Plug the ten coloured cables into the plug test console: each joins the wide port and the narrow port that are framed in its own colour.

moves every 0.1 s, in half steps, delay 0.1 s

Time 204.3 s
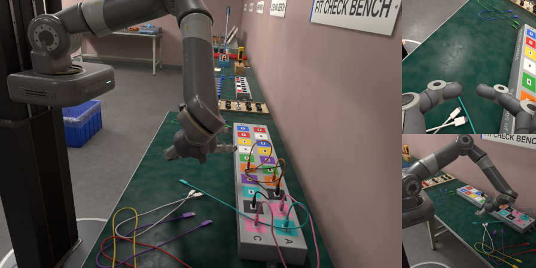C523 R500602451487565575591478535022t500477658i530625657m500522660r470625656e486491473

R508578496509448518500
R506572498507464512500
R504560500502482504500
R500538500500494500500
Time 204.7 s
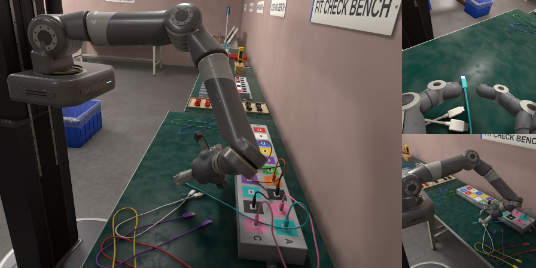C523 R500618450455556569576484563022t500477658i530625657m500522660r470625656e491513466

hold
hold
hold
hold
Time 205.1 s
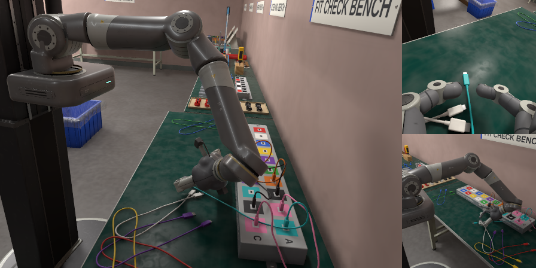C523 R500621450454557568575484564022t500477658i530625657m500522660r470625656e491517466

R502500500
R498502502
R493508510500502502500
R489514519
R487518521502502500500
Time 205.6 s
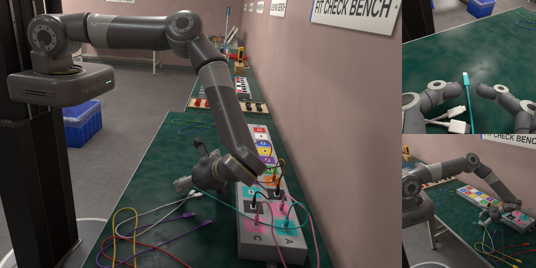C523 R499622452454556569576485563022t500477658i530625657m500522660r470625656e492518467

R489518517502502500500
R492520508
R496520504
R500514502
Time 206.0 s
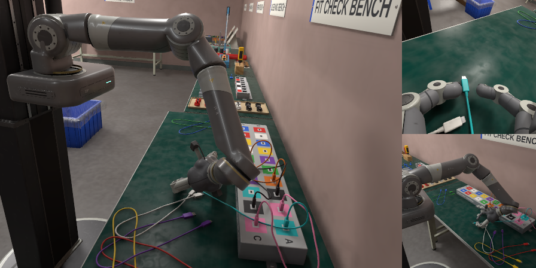C523 R497626454455556570577484562022t500477658i530625657m500522660r470625656e492520468

R500508500
R500504500
Rt500499500
hold
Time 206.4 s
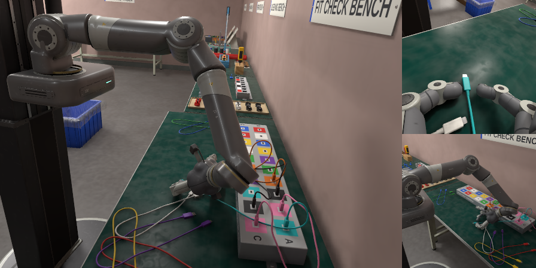C523 R497628455455556570577484562021t500477658i530625657m500522660r470625656e492521468

Rt500504500m500495500
hold
Rm500495500
Rt500504500m500495500
Rm500495500
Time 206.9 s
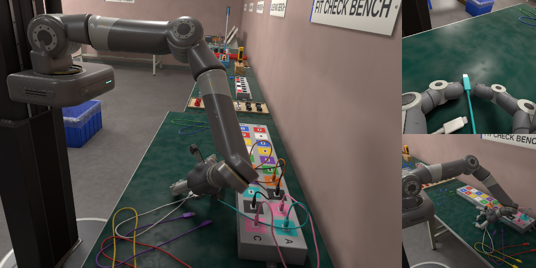C523 R497628455455556569577485562014t500479658i530625657m500517660r470625656e492521468

Rt500504500m500495500
Rt500504500m500495500
Rt500504500m500495500
Rt500505500m500495500
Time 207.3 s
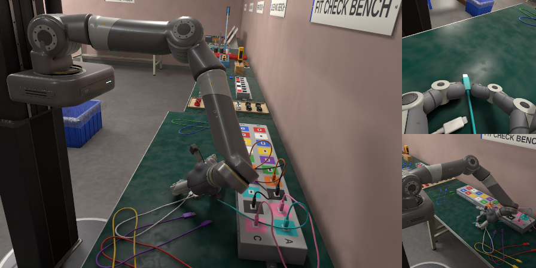C523 R497628455455556569577485562006t500482658i530625657m500512660r470625656e492521468

Rt500501499i500499501m500497498r500499501
Rt500503497i500496504m500494495r500494505
Rt500504496i500493506m500492494r500493506
Ri500492507r500493506
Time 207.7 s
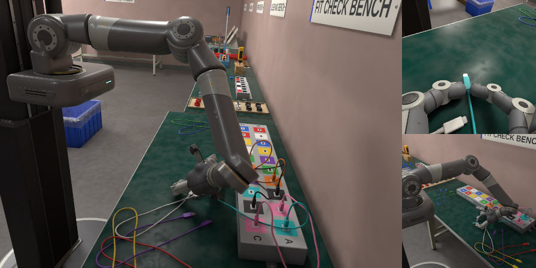C523 R497628455455556570577484562005t500483659i530624658m500511661r470624658e492521468

Rt500506497i500490508m500491495r500492506
Ri500492506r500492506
Rr500492506
Ri500495503r500492506
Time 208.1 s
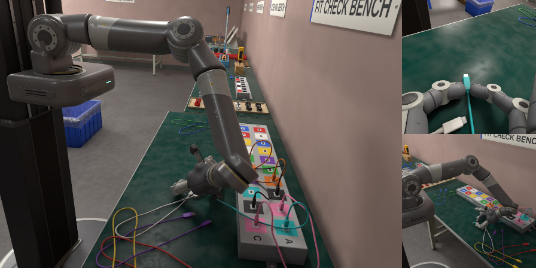C523 R497628455455556570577484562005t500483658i530613667m500511660r470618662e492521468

R500494500t500508496i500498501m500489494e500500508
R500468498t500511494m500484491r500492506
R504440496498500496500i500497502m500483489r500492505
R511420487495500476500t500510494i500495503m500485491r500492505
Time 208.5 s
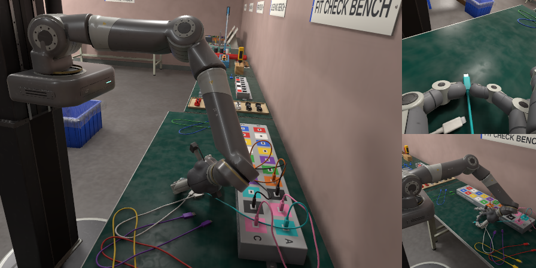C523 R497625455455556570577484562005t500483659i530608670m500511660r470612667e492519469

R517418479492498456500t500507496i500494503m500490495r500492505
R521424473487496445500t500506497m500491496r500492505e485416561
R524434469483494439500t500507496i500497502m500490495r500494503e482428567
R526442469479492437500t500508495i500495502m500488493
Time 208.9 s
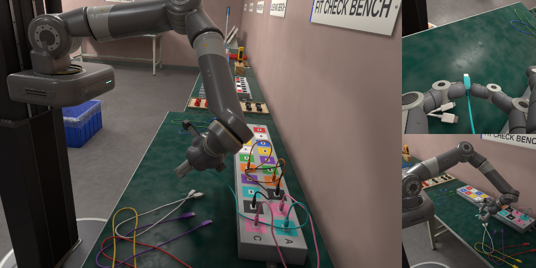C523 R501608450474571565568466565005t500483659i530602673m500511660r470603673e490501479

R528448468475490437500t500509494m500487492
R530454468471488439500i500498501m500486492r500497501e477458565
R532458468467488444500t500506496i500496501m500491495r500496502e480472567
R536462470463488446500t500507496m500490495e480480567
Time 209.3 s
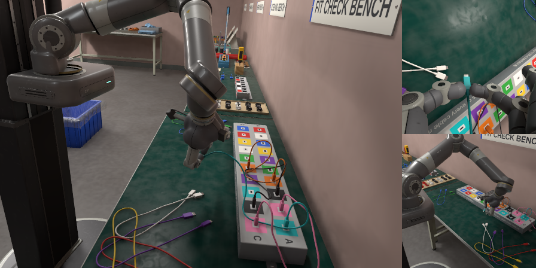C523 R510595441513588546539453579005t500483659i530598675m500511660r470597675e483487496

R540468470459486446500t500508495i500497501m500489493e481492565
R544476470455486448500t500509494m500487492e486508567
R553490471453488452500t500510494m500485491e493530560
R569516472458492460500t500511493m500484490e505554552
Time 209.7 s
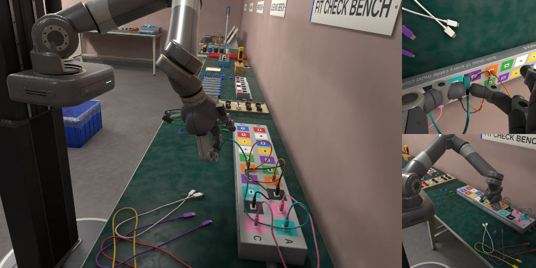C523 R518589435542588524516467593005t500483659i530595676m500511660r470595677e481486507

R577544478464494470500t500512492m500483489
R575572488481496485500i500499500
R566582497
R550574499500502498500e518560493
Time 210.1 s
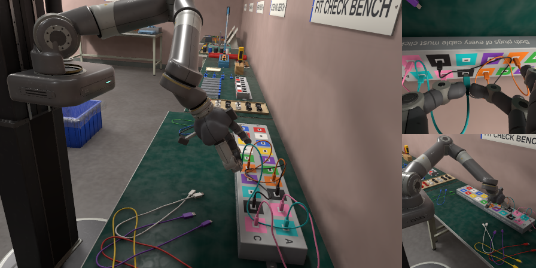C523 R535597430560580506506488599005t500483659i530595676m500511660r470595677e483499514

R532558504
R514532505
hold
Rt500512493m500483490
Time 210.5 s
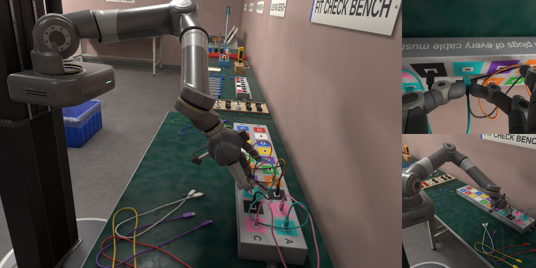C523 R542609430560580505507488599005t500483659i530594676m500511660r470595677e486508513

Rt500509495i500499501m500488494r500499500
R500502502t500506496m500492496
hold
Ri500501500m500491495
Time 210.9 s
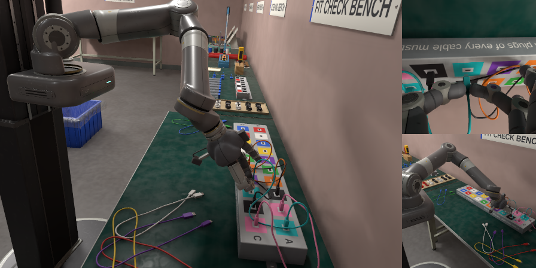C523 R542609430560580505507488599005t500483659i530594677m500511661r470594677e486508513

R500502502
hold
R500500500
hold
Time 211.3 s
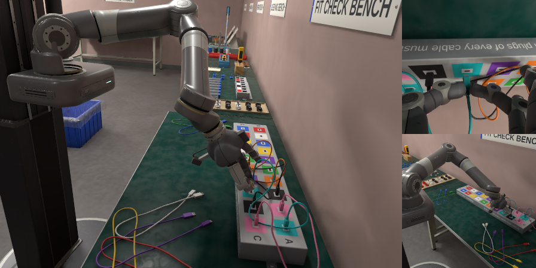C523 R542609430560580505507488599005t500483659i530595676m500511661r470594677e486509513

hold
R500500500500496502500
R500500500502490502500
R500502500504486504500
R500502500506486504500
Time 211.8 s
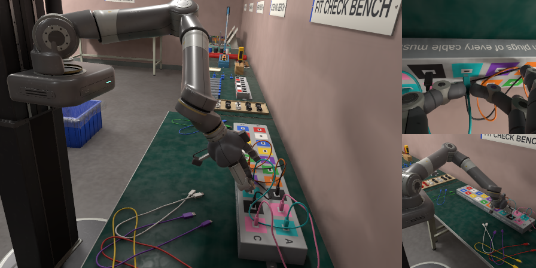C523 R542609430559580509502487599005t500483659i530595676m500511661r470594677e486508511

R500502500504490502500
R500504500
R498506500
R500506500
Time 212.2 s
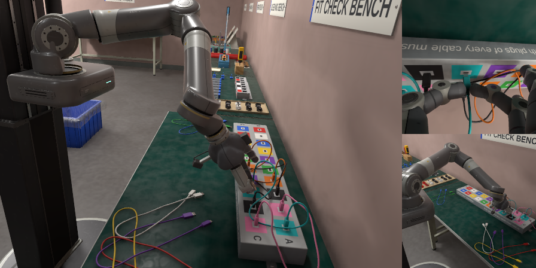C523 R542610430557581515496485599005t500483659i530595676m500511661r470594677e488508506

R500506500
R500506500
Rr500501500
Rt500507496m500489494
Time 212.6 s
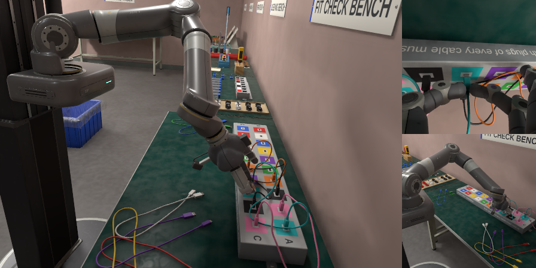C523 R542611430557581514496485599005t500483659i530595676m500511661r470594677e488509506

Rt500508495m500487493
Rt500509494m500486491
Rt500511494m500483490r500500499
R500506500t500517489i500503498m500474482r500503498
R500510502t500522485i500502499m500467474r500502499
R500514502t500523484i500501499
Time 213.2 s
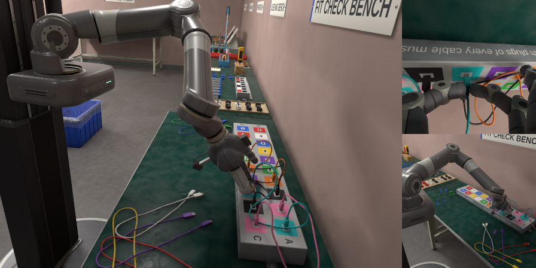C523 R542611430557581514496485599005t500483659i530595676m500511661r470595676e488509506

R500516504i500499500m500466473r500499501
R500520504i500498501
R500524506m500466474r500498501e502520504
R500526508
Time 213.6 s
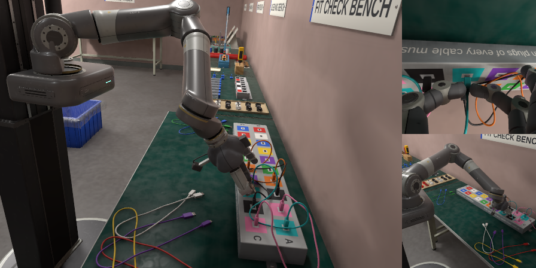C523 R542612430558580514496486599005t500483659i530596676m500511660r470596676e488509506

R502528508500498502500
R502530508
hold
R500524508
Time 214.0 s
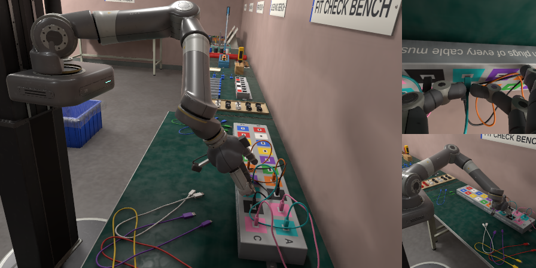C523 R542612430559580513496486599005t500483658i530595676m500511660r470595676e488510506

R502516508
R502514508
hold
hold
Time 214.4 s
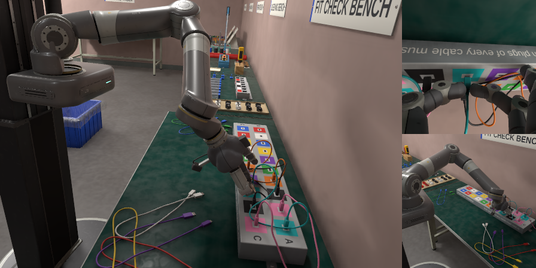C523 R542612430558580514496486599005t500483659i530595676m500511660r470595676e488510507

R500520506
R500526506
R500530506
R502536506
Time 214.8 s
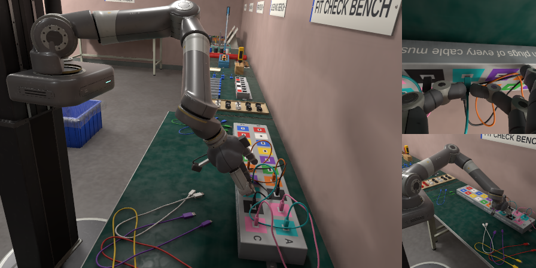C523 R542612430559580514496486599005t500483658i530595676m500511660r470595676e488510506

hold
hold
R502510506
R500500506
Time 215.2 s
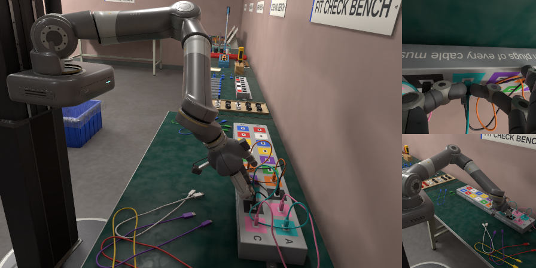C523 R542614430558580515496484599004t500484658i530596676m500512661r470595676e489511505

R502498506
Rm500466471
hold
hold
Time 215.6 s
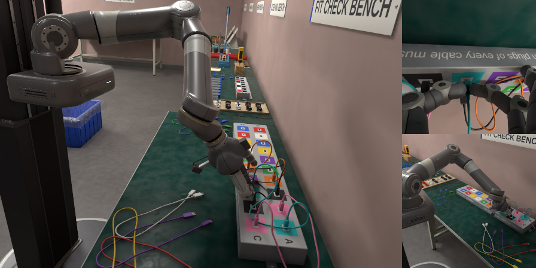C523 R542614430557581515496485599004t500483659i530595676m500511662r470595676e488510505

R500500502t500512493m500480487
R500500500t500500499m500499500
R498500500t500498500m500501500
R496500500t500497500m500503500
R494500500t500496500m500505500
